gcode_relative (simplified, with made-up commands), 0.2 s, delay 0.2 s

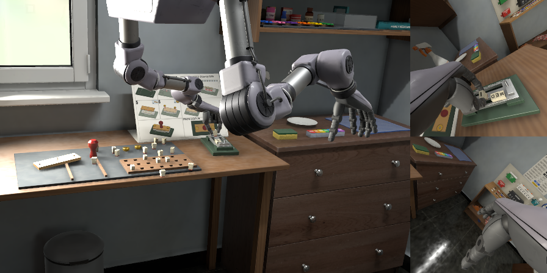R 385 -348 1072, 0 0 -100, 100 0 0, 96, tips 15 -12 123, 26 105 124, 5 106 125, -16 106 122, -40 102 103. L 523 358 880, 19 -11 -98, -97 16 -21, 5, tips 15 -32 124, 22 -60 125, 5 -45 63, -12 -43 56, -28 -40 51. Base. Camera -688 -1052 1413, 61 74 -29, 78 -62 6

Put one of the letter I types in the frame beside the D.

T2 G91 G1 X0.0 Y0.0 Z0.0 A0.0 B0.0 C0.0 S0.0
